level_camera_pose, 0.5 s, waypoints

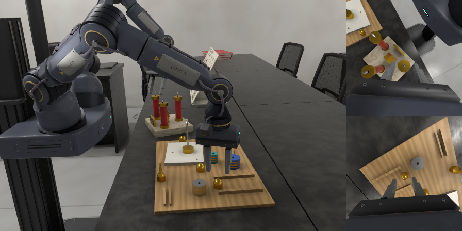R 101 411 777, 0 100 0, -93 0 36, 42. L -97 327 1365, -24 90 -37, -84 0 54, 50. Base. Camera 483, -2 31 95, 100 6 0
R525603444500600500407500536042 L476582591476590463416500554050 B500500500

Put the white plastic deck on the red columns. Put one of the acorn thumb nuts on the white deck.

L480567578479590461412500547056
